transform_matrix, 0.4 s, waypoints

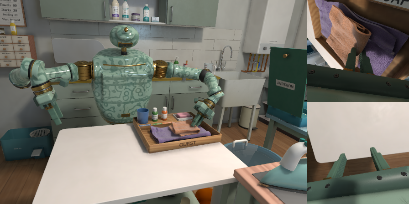R 515 -340 165, -1 30 -95, 100 2 0, 60. L 505 305 50, 17 -63 -76, -1 77 -64, 11. Base. Camera 1315 -215 495, -89 31 -32, 32 95 4
right matrix: -0.016 1.000 -0.006 0.515 0.955 0.017 0.298 -0.340 0.298 0.000 -0.955 0.165; gripper: 0.060
left matrix: -0.985 -0.007 0.172 0.505 -0.115 0.767 -0.631 0.305 -0.127 -0.641 -0.757 0.050; gripper: 0.011
base: 0.000 0.000 0.000

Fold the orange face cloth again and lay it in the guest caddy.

right matrix: -0.016 1.000 -0.007 0.515 0.955 0.017 0.297 -0.340 0.298 -0.002 -0.955 0.165
left matrix: -0.985 -0.007 0.172 0.504 -0.115 0.768 -0.630 0.306 -0.128 -0.641 -0.757 0.050; gripper: 0.028
